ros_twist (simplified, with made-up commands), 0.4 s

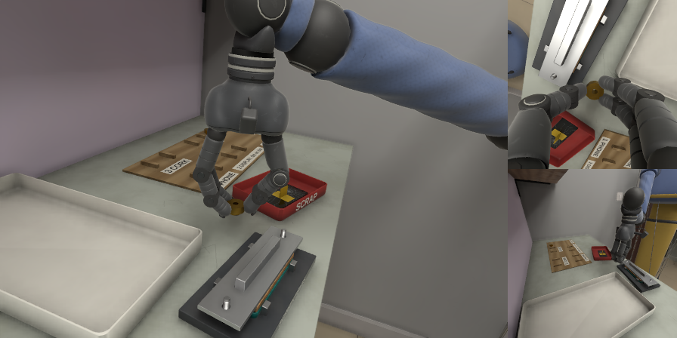R 862 -109 89, -1 -1 -100, 99 -16 -1, 16, tips 0 -19 176, 15 19 178, -15 21 178. Base. Camera 919 308 318, -16 -91 -39, -99 13 11

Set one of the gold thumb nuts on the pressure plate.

twist: {linear: {x: 0.039, y: 0.256, z: 0.004}, angular: {x: 0.00, y: -0.01, z: 0.66}}
gripper: {position: 0.001}
thumb: {thumb_x: 0.000, thumb_y: 0.000, thumb_z: 0.000}
index: {index_x: 0.000, index_y: 0.000, index_z: 0.000}
middle: {middle_x: 0.000, middle_y: 0.000, middle_z: 0.000}
cmd_vel: {linear: {x: 0.000, y: 0.000}, angular: {z: 0.000}}
